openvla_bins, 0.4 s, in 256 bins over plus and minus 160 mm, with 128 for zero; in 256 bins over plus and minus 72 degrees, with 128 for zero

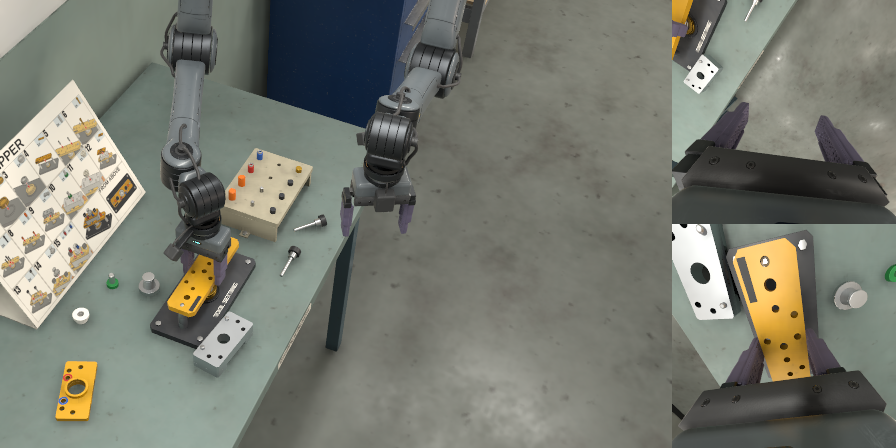R -260 93 1809, -8 69 71, -93 -31 20, 58. L 68 2 1639, -8 69 72, 99 -5 16, 94. Base. Camera 1461, 8 -69 -72

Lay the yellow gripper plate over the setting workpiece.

128 131 132 128 128 128 130 128 128 128 128 128 128 255 128 128 128
